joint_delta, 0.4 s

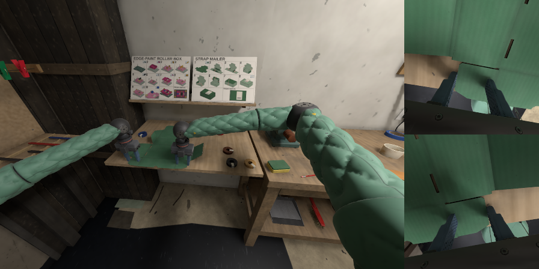R joints 93 28 -103 105 -91 75 -89, 724 16 14, 1 6 -100, -24 -97 -6, 52. L joints 66 51 -67 101 79 -95 33, 791 298 14, -1 -5 -100, -24 -97 6, 50. Torso joints 639. Base. Head -8 31. Camera 153 -10 541, 84 -12 -52, -14 -99 0

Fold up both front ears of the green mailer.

R512488503494514523503499 L515495495508498482515499 T499 B500500500 E501500
